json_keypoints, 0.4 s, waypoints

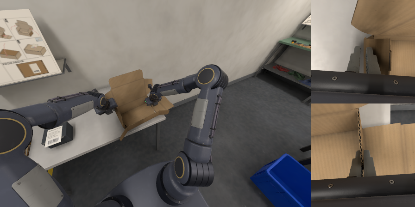R 564 -253 30, 40 3 -92, 6 -100 -1, 2. L 558 22 118, 41 -16 -90, 3 -98 19, 10. Base. Camera 43 -36 664, 60 -30 -74, -45 -90 0
{"right": {"points": [515.7, -256.6, 139.6, 563.1, -241.6, 29.8, 564.5, -263.9, 29.6]}, "left": {"points": [508.5, 41.4, 225.1, 558.6, 7.5, 120.4, 557.7, 37.3, 114.7]}, "base": [0.0, 0.0, 0.000]}

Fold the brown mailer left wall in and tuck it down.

{"right": {"points": [516.4, -255.3, 137.8, 563.2, -240.4, 27.7, 564.8, -263.8, 27.7]}, "left": {"points": [502.4, 10.9, 235.4, 559.1, -36.8, 132.9, 555.2, 42.4, 124.9]}, "base": [-0.1, 0.0, -0.001]}
